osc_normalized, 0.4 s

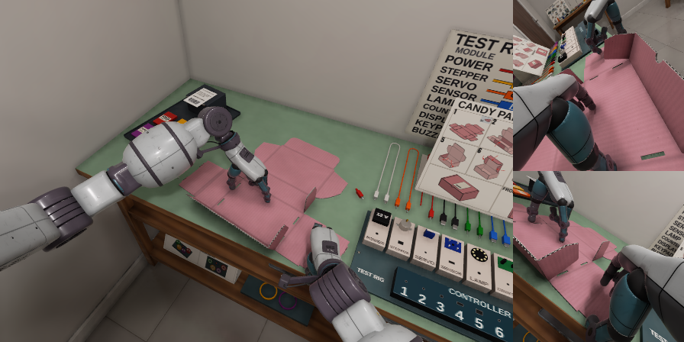R 628 -135 821, 22 16 -96, 94 22 25, 39, tips 24 17 143, 22 98 145, 9 54 93. L 742 114 821, 1 0 -100, -4 100 0, 69, tips 21 3 152, 20 -118 154, 9 -54 91. Base. Camera 204 -183 1558, 62 31 -72, 46 -89 1

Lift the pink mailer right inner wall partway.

[0.012, -0.002, 0.008, 0.000, 0.000, 0.000, 0.40, -0.016, 0.018, -0.003, 0.000, 0.000, 0.000, 0.000, 0.000, 0.000, 0.000, 0.000, 0.000, 0.000, 0.000, 0.000, -0.11, 0.000, 0.000, 0.000, 0.000, 0.000, 0.000, 0.000, 0.000, 0.000, 0.000, 0.000, 0.000]
